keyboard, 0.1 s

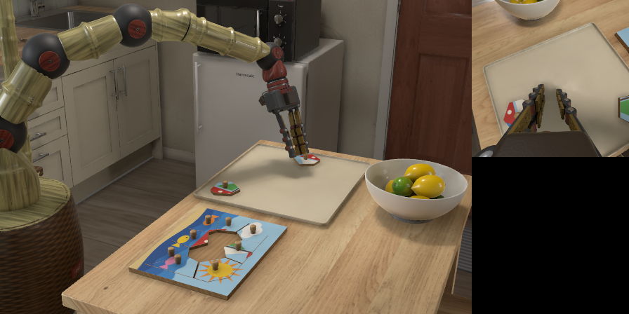R 174 659 1662, 28 90 -35, -76 -2 -65, 26. Base. Camera 743, 0 38 92, 100 0 0

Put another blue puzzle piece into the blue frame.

> d8 f2 w20 q2
